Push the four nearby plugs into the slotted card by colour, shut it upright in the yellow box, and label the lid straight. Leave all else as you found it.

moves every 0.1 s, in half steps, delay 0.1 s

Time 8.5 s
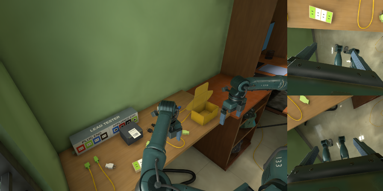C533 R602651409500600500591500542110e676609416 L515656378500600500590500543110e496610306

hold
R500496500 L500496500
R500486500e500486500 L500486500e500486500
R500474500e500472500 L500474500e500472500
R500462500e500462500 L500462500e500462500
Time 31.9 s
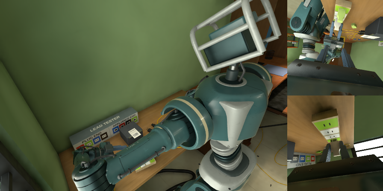C533 R480692385438573471542499409027e566643455 L466665379582542539459497591042e459600309

hold
hold
R499498506499502502500
R499494513498504506500
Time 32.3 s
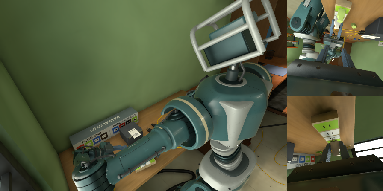C533 R480692385438573472542500409027e566644455 L466665379582542539459497591042e459600309

hold
hold
hold
R498500499498500499500
R496500498497500497500
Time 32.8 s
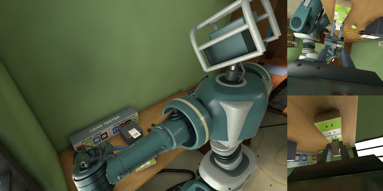C533 R480692386435571472540500408027e568644456 L466665379582542539459497591042e459600309

hold
R498500499500500500500
hold
hold
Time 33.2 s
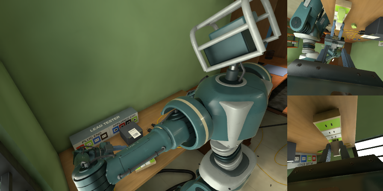C533 R480692386436572471540499408027e567644456 L466665379582542539459497591042e459600309

hold
R503500499
R503502499
R502506501
R502510501e499498502
R500512500
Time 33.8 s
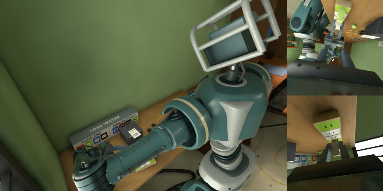C533 R480692386436571471540499408027e568645456 L466665379582542539459497591042e459600309

R500500500
hold
hold
hold
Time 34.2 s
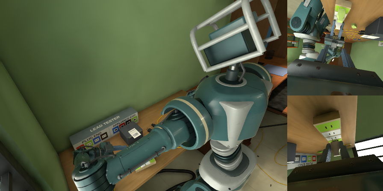C533 R480693386436571471540499408027e567644456 L466665379582542539459497591042e459600309

hold
hold
R500496500
R500494500
hold
